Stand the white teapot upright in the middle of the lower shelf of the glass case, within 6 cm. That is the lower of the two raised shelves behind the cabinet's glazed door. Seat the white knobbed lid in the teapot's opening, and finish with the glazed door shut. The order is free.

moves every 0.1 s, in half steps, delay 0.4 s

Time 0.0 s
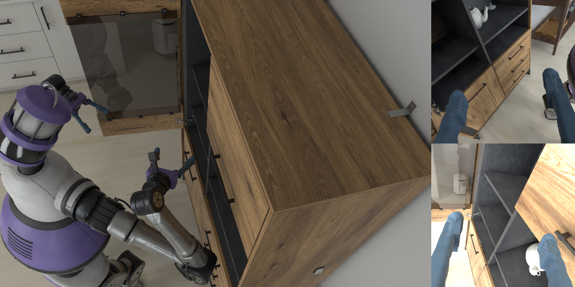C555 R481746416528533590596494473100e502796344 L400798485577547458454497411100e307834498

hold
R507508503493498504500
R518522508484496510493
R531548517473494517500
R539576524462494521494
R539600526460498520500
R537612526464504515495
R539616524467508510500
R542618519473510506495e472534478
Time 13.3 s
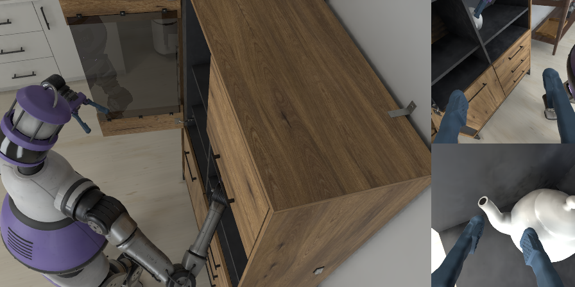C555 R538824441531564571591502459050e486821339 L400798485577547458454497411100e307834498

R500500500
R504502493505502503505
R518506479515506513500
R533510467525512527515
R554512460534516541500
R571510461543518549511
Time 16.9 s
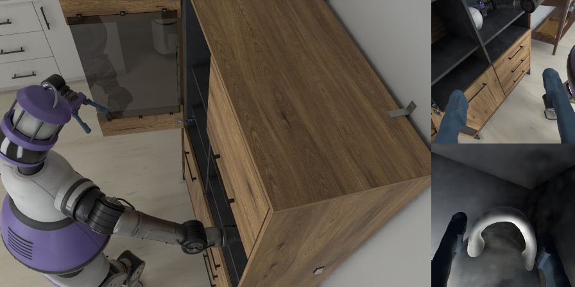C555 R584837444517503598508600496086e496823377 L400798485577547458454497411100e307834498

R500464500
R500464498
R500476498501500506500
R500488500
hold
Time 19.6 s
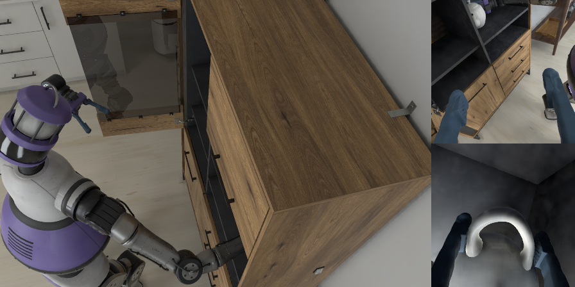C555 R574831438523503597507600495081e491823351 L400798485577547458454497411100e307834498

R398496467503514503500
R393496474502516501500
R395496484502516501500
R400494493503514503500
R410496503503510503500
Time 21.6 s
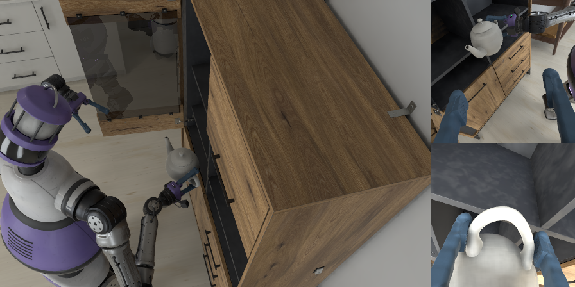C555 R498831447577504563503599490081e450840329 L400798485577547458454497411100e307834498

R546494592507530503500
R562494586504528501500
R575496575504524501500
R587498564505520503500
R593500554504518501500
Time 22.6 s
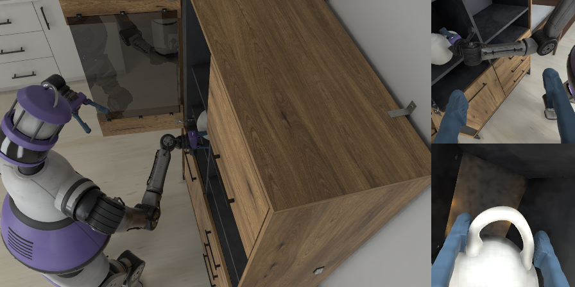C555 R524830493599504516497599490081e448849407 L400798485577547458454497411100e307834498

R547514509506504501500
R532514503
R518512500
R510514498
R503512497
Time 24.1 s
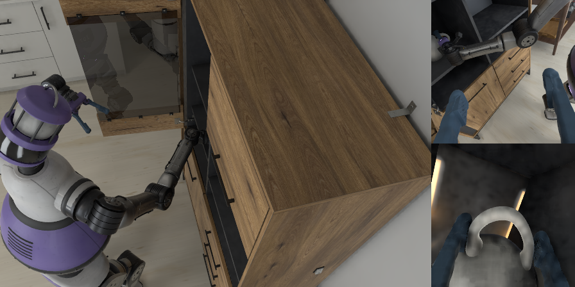C555 R546837501600503507497600491081e461835423 L400799485577547458454496412100e307834498

R441494495 L427554581496500519490e449486494
R440482490 L427554583496500517500e454482497
R441466485501496498500 L430552587496498517489e458476504
R448444473503492497500 L437552591495496515500e456460513
R451432458505488497500 L447550597497496515488e472460519
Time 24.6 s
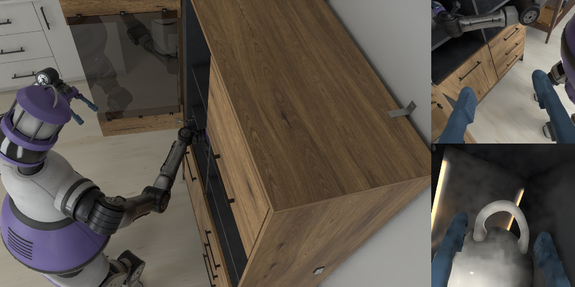C555 R538837500600503507497600491089e457838421 L383810502570557456455487412071e293831497

R448438445505484497500 L459552602499494513500e491464525
R440456436506482499500 L469554604498494511487e505464532
R434474429508480498500 L482556607498492509500
R433490426508480498500 L499558607500492508485
R438502422506480499500 L518562603502494508500
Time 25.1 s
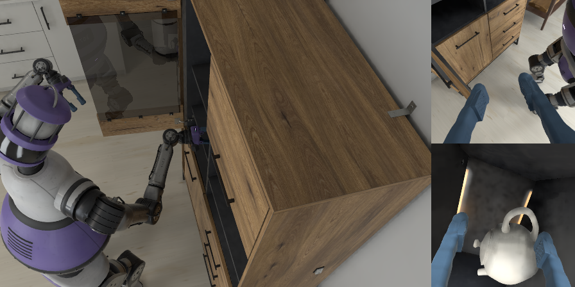C555 R522824492599502515499600494089e450846412 L366825527563564455459477411042e282824498

R444506419505480497500 L535564596502496508495
R459510413503484497500 L555568577504498507500
R474512409501486498500e500492369 L572568553506502507500
R490510406501486496500 L578560510506506507500
R503508407501488494500 L576548472503508505500
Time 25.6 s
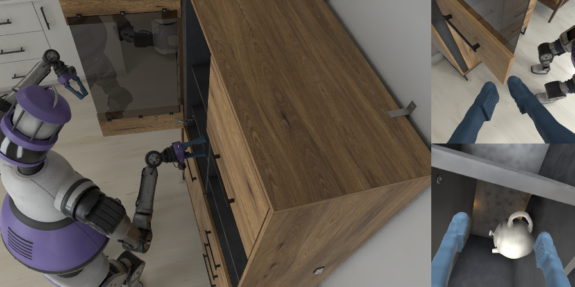C555 R505819472594500534500600500089e442856386 L364841556561567456466472410011e292817508

R506504422499492496500 L559534455500506502500
R506504447500494498500 L538518460500504500500
R504502472500498498500 L519508475
hold
R502500500 L502500500500500500500
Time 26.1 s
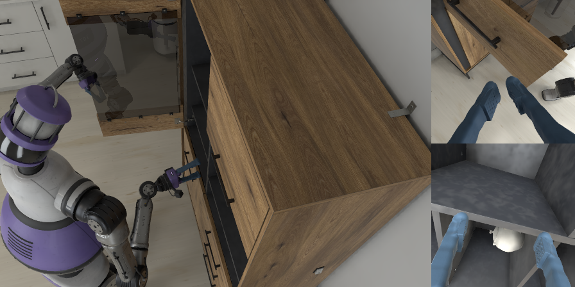C555 R501822447588497547503600502089e442852350 L382856560555570454463472412010e316813514

hold
L501500498
R500500500 L508502480498502500500
L513504460496504501500
L518504446496504501500
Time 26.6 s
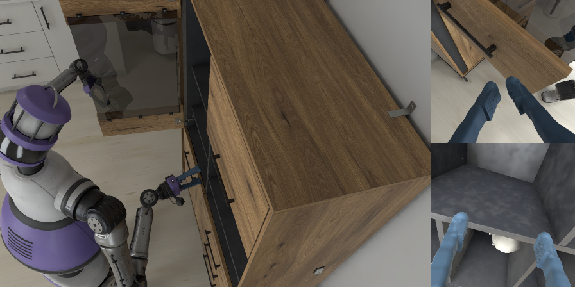C555 R501822442587496548504600501089e442848339 L386858556555570454461472412010e316817512

L520504438496504499500
L522502429495504497500e483538473
L527502422498504499500
L531502413498504499500
L531500406499502496500
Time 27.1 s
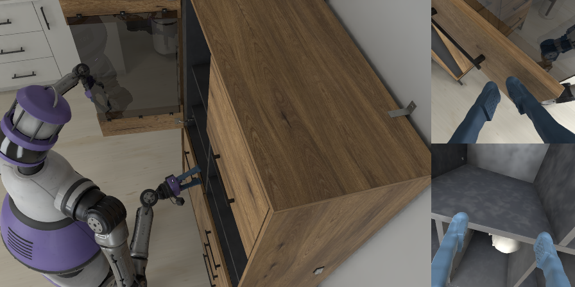C555 R502822442588496548504600501089e442848340 L389859547553569451460470414010e313821510

L535500405499500496500
L541498406501498494500
L548498408503498493500e499536463
L552500409504498493500
L558500414506496490500
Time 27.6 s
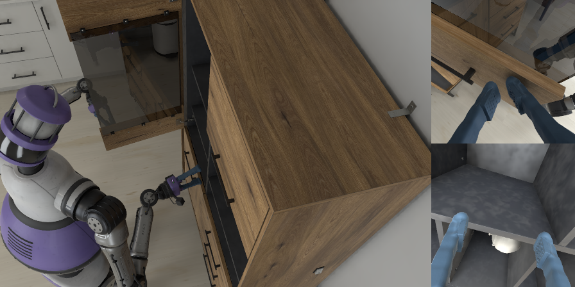C555 R501822442588496548504600501089e442848340 L397859524553567449457470415010e308831501

L563500419508496490500
L568500424510498489500
L574500429514498489500e542524469
L579500434518498490500e550520470
L582498437522500489500e556514476
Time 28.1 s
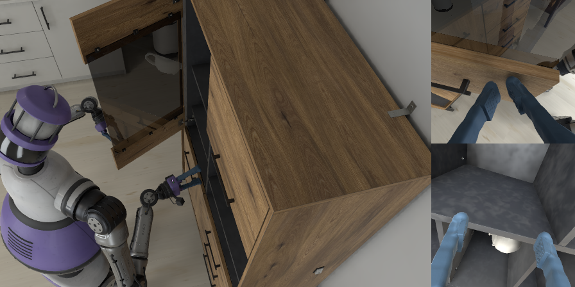C555 R501822442588496548504600501089e442848340 L412859499559566454458477412010e308839492

L584498445526502490500e559508480
L583500451528502489500e563504481
L579500461528504489500e562500483
L575502470528504489500
L567502478526504490500
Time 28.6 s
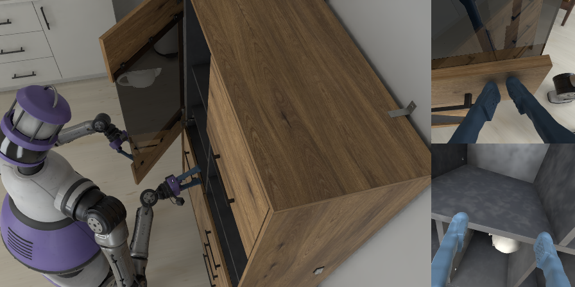C555 R501822442588496548504600501089e442848340 L433859481566566465457496410010e320845485

L560500484524506490500
L555500489522506489500
L551502490522506489500
L548502493520506489500
L544500496518508490500
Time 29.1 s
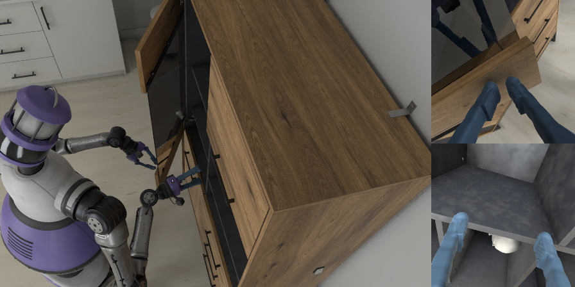C555 R501822442588496548504600501089e442848340 L454859472571567479454523414010e336845481

L541500499516508490500
L537498499514508490500
L533500500512508491500
L533498502512508491500
L532498503512506491500
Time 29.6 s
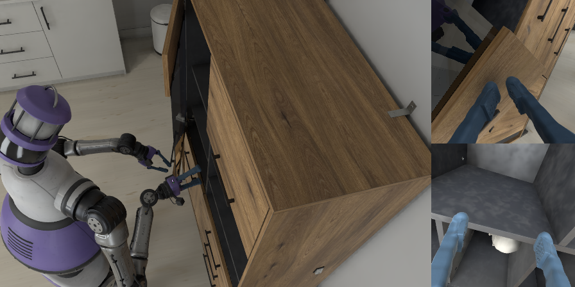C555 R501822442588496548504600501089e442848340 L468859470577563487452543424010e346842479

L530498503512506491500
L528498504512508491500e518480514
L526498506510508491500e517476519
L526498506510506491500e517480512
L524498505511506493500e518486506
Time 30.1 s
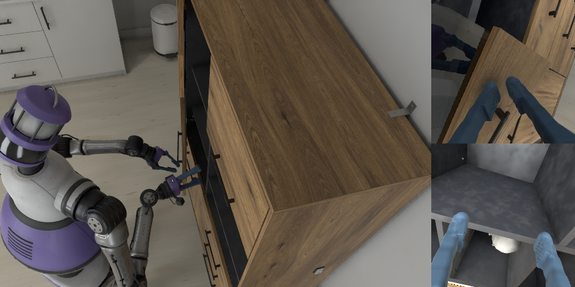C555 R501822442588496548504600501089e442848340 L477859470581557489451556433010e352838480

L524496505509506494500
L524496505509506494500
L521498503509506494500
L519498504509506494500
L522496505509506494500
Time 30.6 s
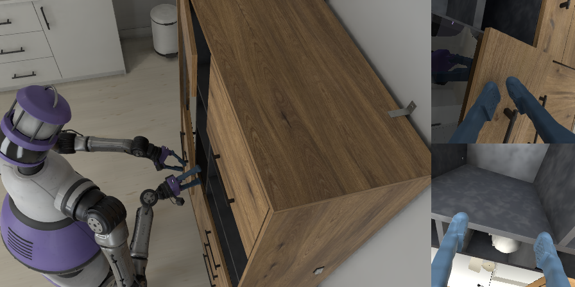C555 R501822442588496548504600501089e442848340 L484858471584553489451566443010e357833482

L517498504509506494512
L490496500
L460494495501502498530
L437494494
L430494492500500500511
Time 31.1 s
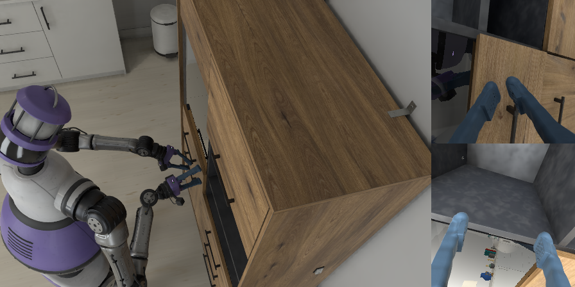C555 R501822442588496548504600501089e442848340 L491857473586549488452573452010e362829483

L438496492
L451496493
L472498496
L491500498
hold
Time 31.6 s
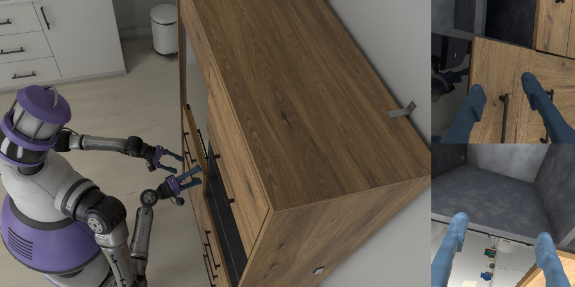C555 R502822442588496548504600501089e442848340 L477856471587548488453575454049e351835486

hold
hold
hold
hold
hold
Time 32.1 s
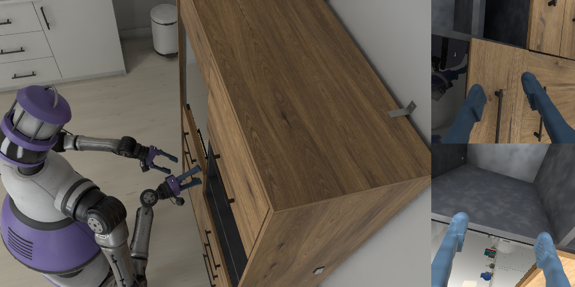C555 R501822442588496548504600501089e442848340 L472855470587548488453575454049e345837487

hold
hold
hold
hold
hold
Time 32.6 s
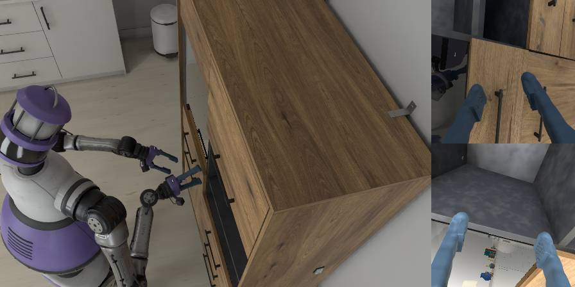C555 R501822442588496548504600501089e442848340 L472855470587548488453575454049e345837487

hold
hold
hold
hold
hold
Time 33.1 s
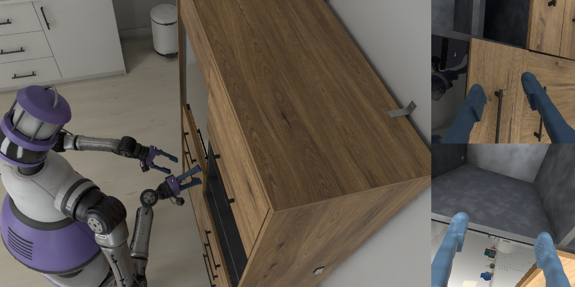C555 R501822442588496548504600501089e442848340 L472855470587548488453575454049e345837487

done
